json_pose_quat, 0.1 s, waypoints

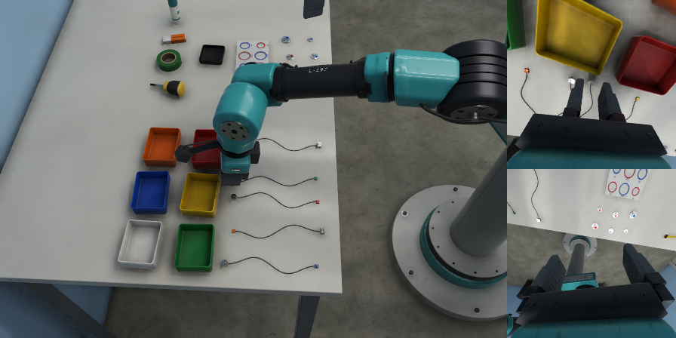R 597 -293 253, 0 0 -100, 0 -100 0, 94. L 834 -61 45, 16 -4 -99, -23 -97 1, 27. Camera 913 452 849, -13 -53 -84, -95 30 -4
{"right": {"position": [0.597, -0.293, 0.253], "rotation": [0.000, 1.000, 0.000, 0.000], "gripper": 0.094}, "left": {"position": [0.834, -0.061, 0.045], "rotation": [0.012, 0.990, -0.117, 0.081], "gripper": 0.027}}

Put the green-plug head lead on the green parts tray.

{"left": {"position": [0.836, -0.062, 0.025]}}
